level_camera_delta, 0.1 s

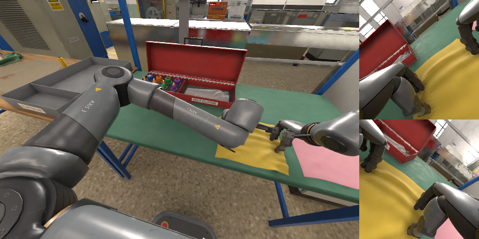R 383 399 275, 1 100 6, 27 -6 96, 40, tips 16 4 123, 24 55 125, 6 68 127, -13 40 67. L 212 400 329, 2 100 4, -26 5 -97, 34, tips 17 -7 124, 24 -54 124, 6 -61 126, -13 -41 62. Base. Head 14 46. Camera 418, 0 72 70, 100 0 0

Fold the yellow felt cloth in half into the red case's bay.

R502507505497500501490t500504500i500500500m500488498r500500500 L501506505498500501484t500494499i500500500m500506498r500500499 B500500500
